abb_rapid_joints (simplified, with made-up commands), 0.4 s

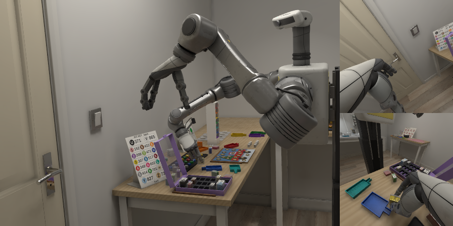R joints 74 48 -89 78 129 -84 -74, 555 -244 63, -36 -28 -89, -48 87 -8, 6, tips 16 35 134, 17 66 135, 7 48 67, -11 47 60. L joints -17 85 62 130 96 -96 32, 395 516 454, 0 0 -100, -100 0 0, 104, tips 9 10 133, 25 -112 135, 7 -113 135, -11 -113 131. Torso joints 750. Base. Camera -41 1554 609, 38 -91 -16, -93 -37 -6
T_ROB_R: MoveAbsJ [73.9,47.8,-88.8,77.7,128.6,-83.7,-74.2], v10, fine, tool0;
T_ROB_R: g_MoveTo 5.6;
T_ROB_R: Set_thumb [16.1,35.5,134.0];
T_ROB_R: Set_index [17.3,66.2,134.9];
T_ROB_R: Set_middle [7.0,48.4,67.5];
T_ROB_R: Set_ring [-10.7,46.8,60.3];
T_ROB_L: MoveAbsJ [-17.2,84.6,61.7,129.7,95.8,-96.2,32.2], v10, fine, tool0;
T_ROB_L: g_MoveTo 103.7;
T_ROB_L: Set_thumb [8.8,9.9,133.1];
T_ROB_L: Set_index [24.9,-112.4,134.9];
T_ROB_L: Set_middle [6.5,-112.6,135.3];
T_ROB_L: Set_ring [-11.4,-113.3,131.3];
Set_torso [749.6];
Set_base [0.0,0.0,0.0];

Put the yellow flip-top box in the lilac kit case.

T_ROB_R: MoveAbsJ [77.4,66.5,-95.7,108.9,110.4,-55.0,-53.7], v400, fine, tool0;
T_ROB_R: g_MoveTo 0.0;
T_ROB_R: Set_thumb [16.8,46.4,130.5];
T_ROB_R: Set_index [18.8,55.4,131.3];
T_ROB_R: Set_middle [7.0,48.4,67.8];
T_ROB_R: Set_ring [-10.7,46.3,60.4];
T_ROB_L: MoveAbsJ [-17.1,85.0,61.8,129.3,96.0,-96.3,32.1], v10, fine, tool0;
Set_torso [746.5];
Set_base [-0.2,0.2,0.0];
